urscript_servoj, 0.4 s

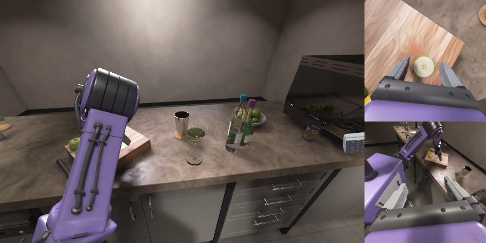R joints 118 58 112 113 133 79 -68, 305 -48 426, -14 87 -46, 90 31 31, 94. L joints 143 10 -65 105 88 -55 107, 392 646 92, 46 18 -87, 36 -93 0, 78. Torso joints 783. Camera 122 55 552, 68 51 -52, 60 -80 0
servoj([2.0664, 1.0055, 1.9624, 1.9733, 2.3201, 1.3778, -1.1943]) # right
rq_move(0) # right
servoj([2.4923, 0.1735, -1.1333, 1.8320, 1.5423, -0.9627, 1.8741]) # left
rq_move(44) # left
set_torso([0.783])

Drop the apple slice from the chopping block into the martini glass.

servoj([2.0651, 1.0054, 1.9618, 1.9742, 2.3202, 1.3770, -1.1950]) # right
servoj([2.4709, 0.1943, -1.1122, 1.8249, 1.5674, -0.9377, 1.8434]) # left
